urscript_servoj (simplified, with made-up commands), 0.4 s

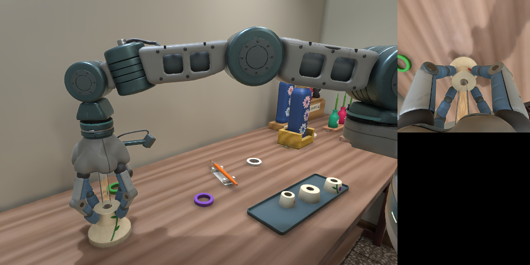R joints 21 -56 75 31 0 75 -63, 668 250 70, 0 0 -100, -12 99 0, 54, tips 0 -36 157, 36 0 158, 0 36 158, -36 0 158. Torso joints 576. Base. Camera 260 538 379, 50 -81 -30, -85 -53 0
servoj([0.3703, -0.9734, 1.3017, 0.5360, 0.0087, 1.3006, -1.0958])
rq_move(169)
set_thumb([0.000, -0.036, 0.157])
set_index([0.036, 0.000, 0.158])
set_middle([0.000, 0.036, 0.158])
set_ring([-0.036, 0.000, 0.158])
set_torso([0.576])
set_base([0.000, 0.000, 0.0000])

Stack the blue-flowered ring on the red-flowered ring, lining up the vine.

servoj([0.3581, -0.9591, 1.2205, 0.5328, 0.0128, 1.3838, -1.1154])
rq_move(150)
set_thumb([0.000, -0.043, 0.157])
set_index([0.042, 0.000, 0.158])
set_middle([0.000, 0.043, 0.158])
set_ring([-0.042, 0.000, 0.158])
